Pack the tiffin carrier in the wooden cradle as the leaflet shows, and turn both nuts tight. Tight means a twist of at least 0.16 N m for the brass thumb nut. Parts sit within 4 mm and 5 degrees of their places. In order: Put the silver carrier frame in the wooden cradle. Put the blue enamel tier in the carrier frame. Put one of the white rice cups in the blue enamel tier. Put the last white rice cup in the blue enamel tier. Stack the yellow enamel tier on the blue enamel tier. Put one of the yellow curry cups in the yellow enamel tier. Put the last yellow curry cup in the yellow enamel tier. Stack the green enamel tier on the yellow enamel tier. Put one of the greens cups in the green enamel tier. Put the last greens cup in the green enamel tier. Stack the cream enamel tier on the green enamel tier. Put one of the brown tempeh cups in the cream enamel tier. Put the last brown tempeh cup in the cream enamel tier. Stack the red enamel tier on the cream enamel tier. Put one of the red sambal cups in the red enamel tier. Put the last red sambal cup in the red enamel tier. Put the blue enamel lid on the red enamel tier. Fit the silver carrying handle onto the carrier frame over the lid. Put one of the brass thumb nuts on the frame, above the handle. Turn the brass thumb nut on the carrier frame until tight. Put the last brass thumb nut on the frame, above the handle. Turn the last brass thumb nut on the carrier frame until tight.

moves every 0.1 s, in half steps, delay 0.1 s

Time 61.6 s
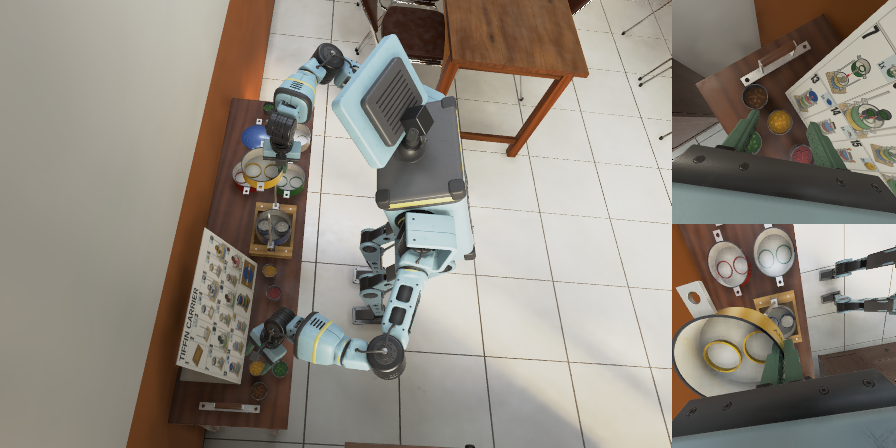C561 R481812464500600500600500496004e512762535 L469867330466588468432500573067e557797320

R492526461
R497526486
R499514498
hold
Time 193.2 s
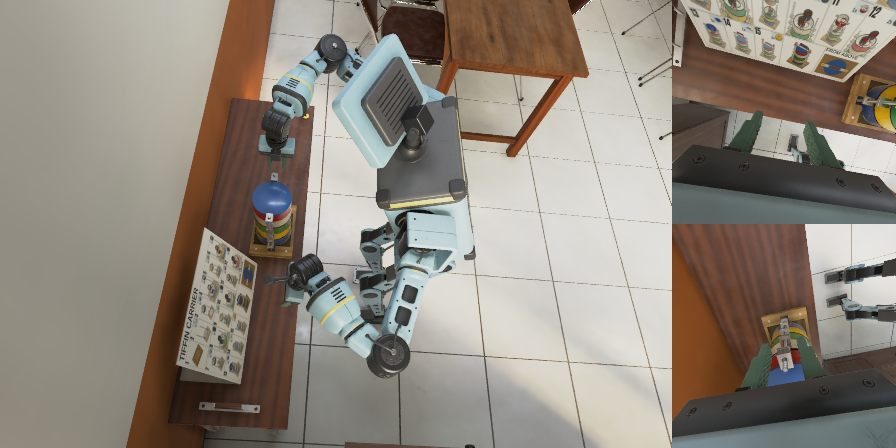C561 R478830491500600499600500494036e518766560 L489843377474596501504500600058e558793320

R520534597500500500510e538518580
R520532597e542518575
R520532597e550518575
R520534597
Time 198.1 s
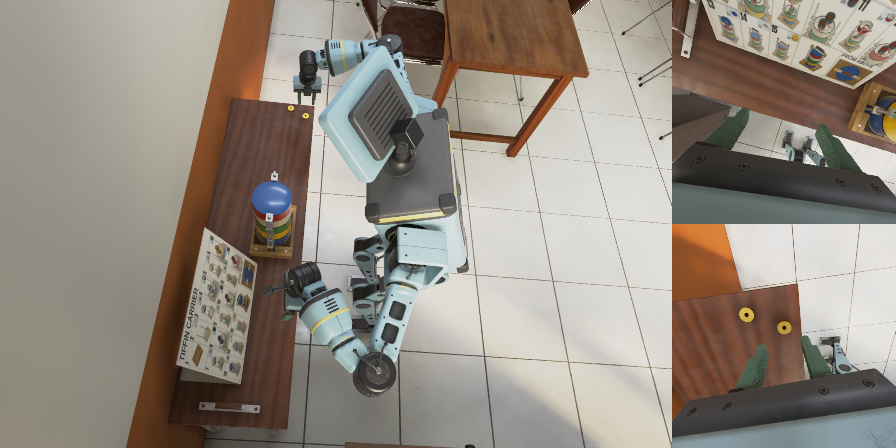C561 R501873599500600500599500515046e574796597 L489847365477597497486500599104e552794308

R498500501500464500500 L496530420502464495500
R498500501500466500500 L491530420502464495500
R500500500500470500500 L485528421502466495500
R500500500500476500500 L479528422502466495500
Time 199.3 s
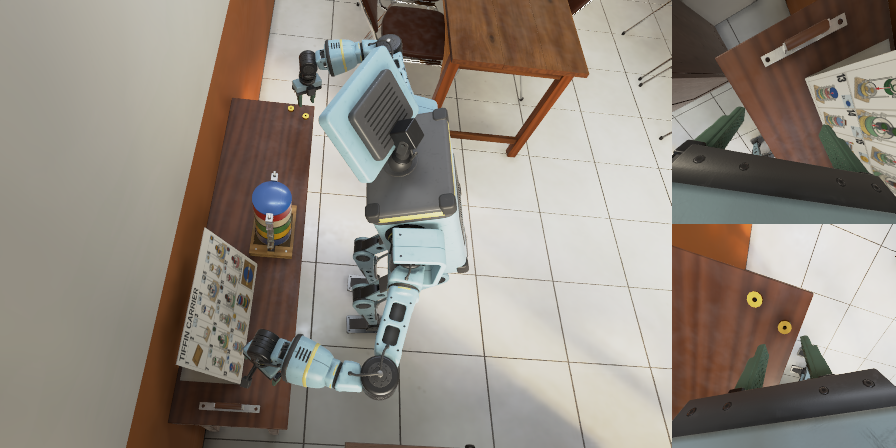C561 R500873599500600500589500546046e574796597 L471864321494600492420500560104e548797309

L446522446503466498500
L452520451503466498500
L458518459503464498500
L467518466504464500500
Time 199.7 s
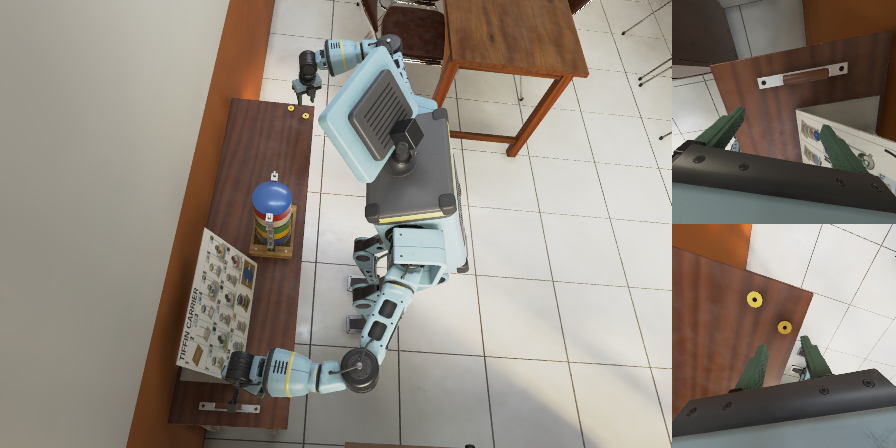C561 R500873599500600500589500546046e574796597 L460868310498600495407500537104e536799314

L470522471504466500500
L469534469504472500500
L465546467504478500500
L473546472503480501500
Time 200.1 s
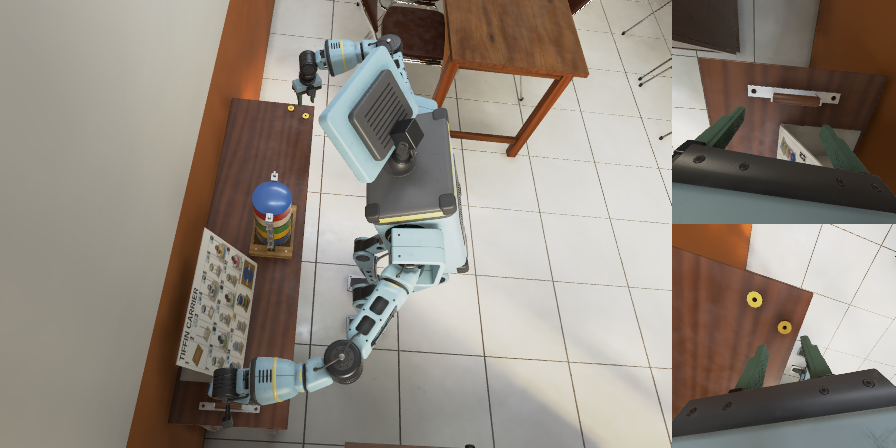C561 R500873599500600500589500546046e574796597 L453875304500600499401500514104e526804321

L487538485500484500500
L497522495500490500500
hold
hold
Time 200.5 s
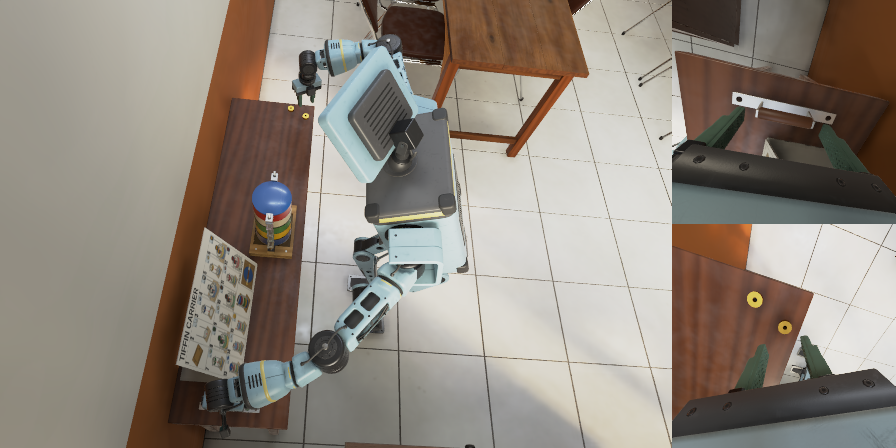C561 R500873599500600500589500546046e574796597 L451882301500600500400500504104e521807325

L499500498
hold
hold
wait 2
L500500500
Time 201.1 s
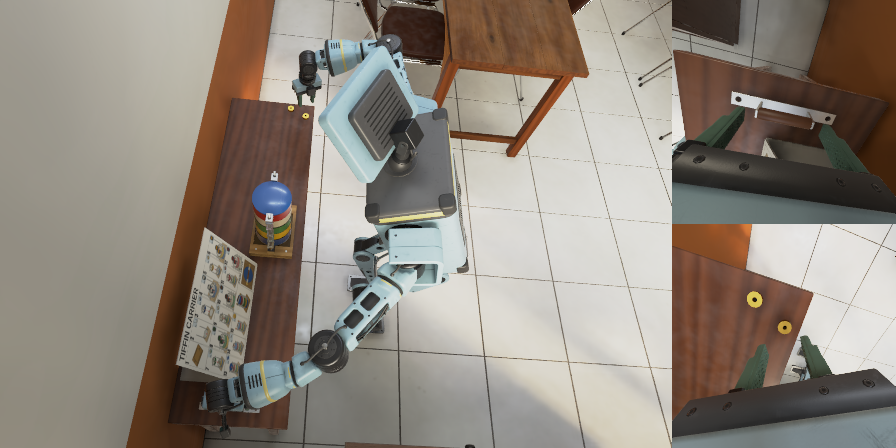C561 R500873599500600500589500546046e574796597 L450882301500600500400500504104e521807326

L501500502
R501502502
hold
hold
L498504501
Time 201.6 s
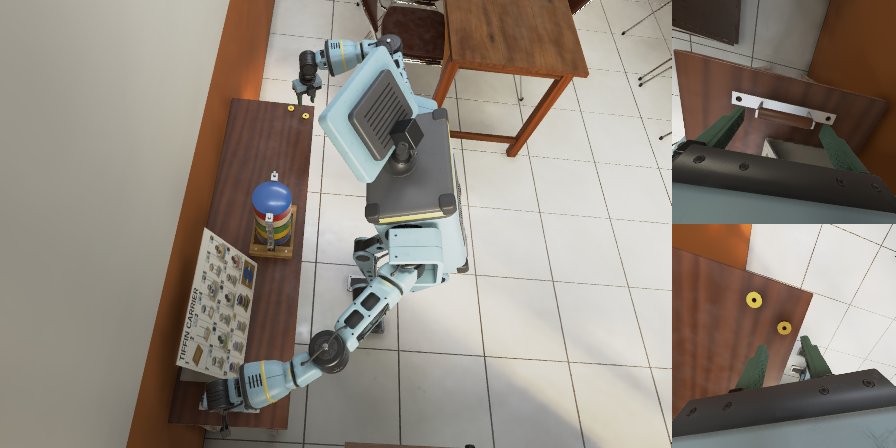C561 R501873599500600500589500546046e574796597 L451882301500600500400500504104e522807325

L498520501
L497536502
L498538501
L497532502
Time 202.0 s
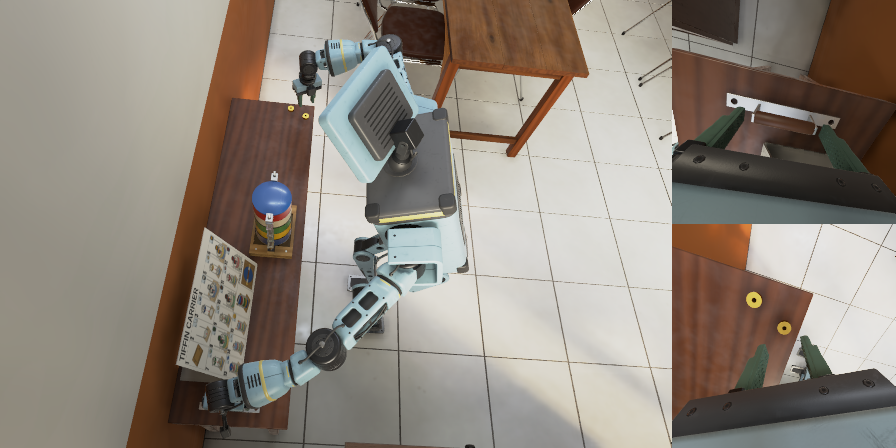C561 R501873599500600500589500546046e574796597 L450888302500600501400500504104e519811328

L500518500
hold
hold
L500500500
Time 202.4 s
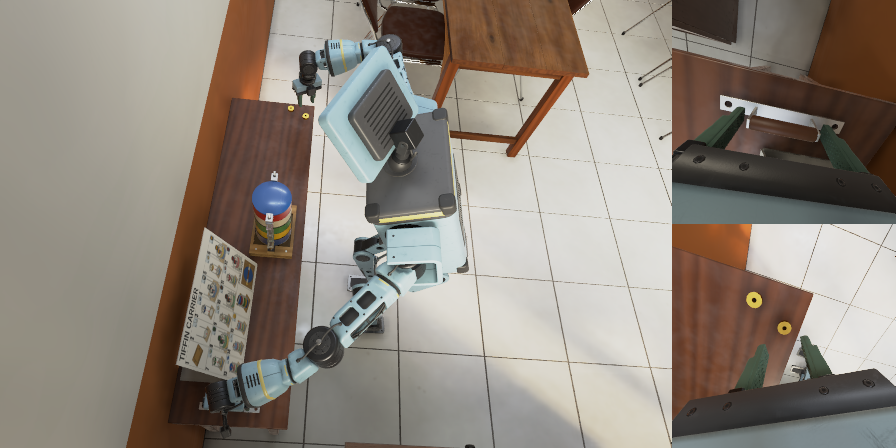C561 R501873599500600500589500546046e574796597 L450890302500600500400500504104e518812329

L500500500500500500476
hold
hold
hold
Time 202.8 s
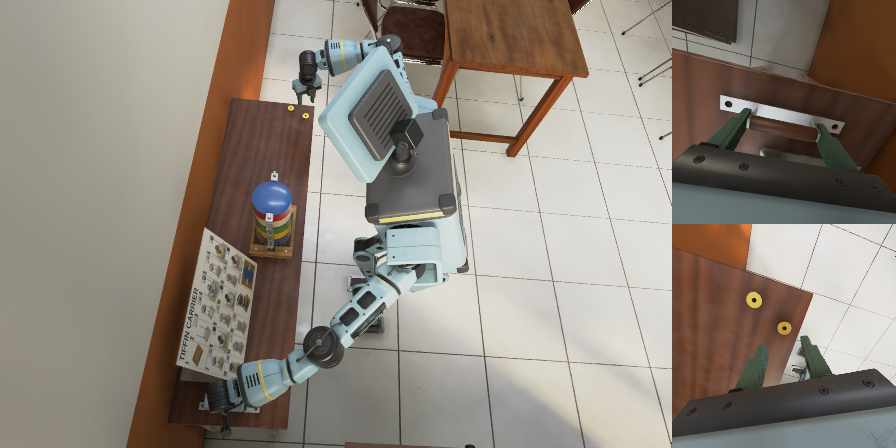C561 R501873599500600500589500546046e574796597 L450890302500600500400500504088e518812329

L500498500
L500486500500500500492
L500470500
L500452500e512468481
L498438501500496500500e512460481
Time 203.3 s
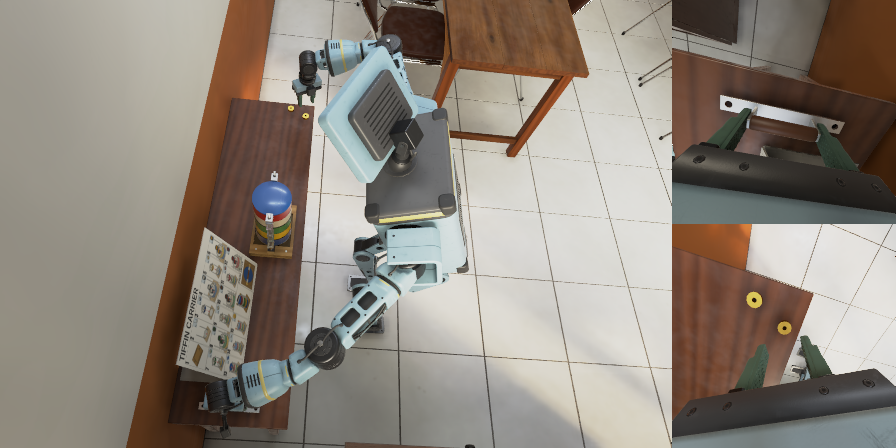C561 R500873599500600500589500546046e574796597 L450886302500600500400500504088e520809327

L500420500500494500500
L501404502500492500500
L502396508500492500500
L506398519502492499500
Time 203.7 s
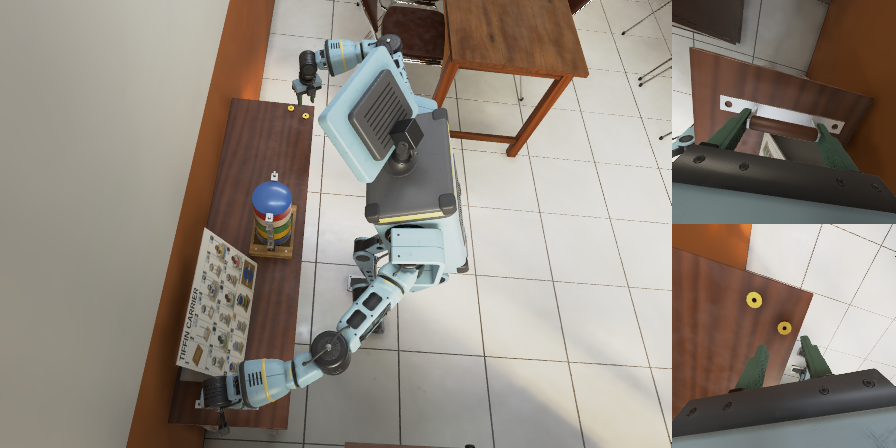C561 R501873599500600500589500546046e574796597 L450864302500600500400500499088e524799322

L513406534502492499500
L519416549500488500500e535464476
L525432564500478500500e537470477
L529448576502470499500e535482480
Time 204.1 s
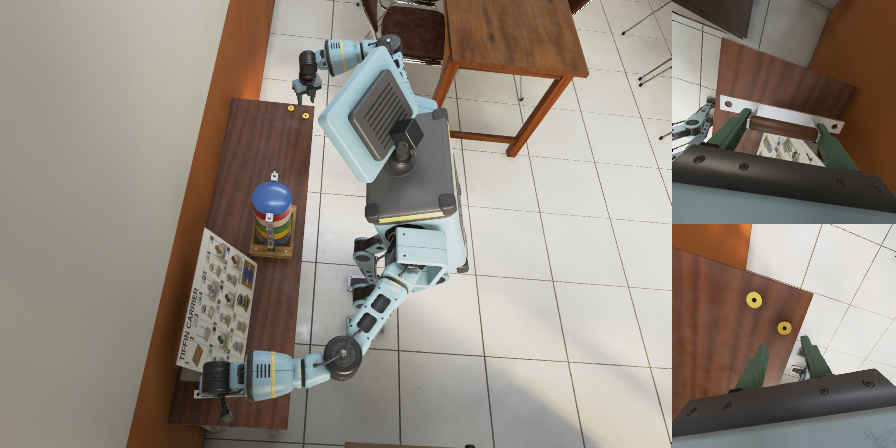C561 R500873599500600500589500546046e574796597 L454846312500600500401500488088e532792317

L531466588502470499500e528490484
L534472596502472499500
L536478597502472499500
L537478598502474499500
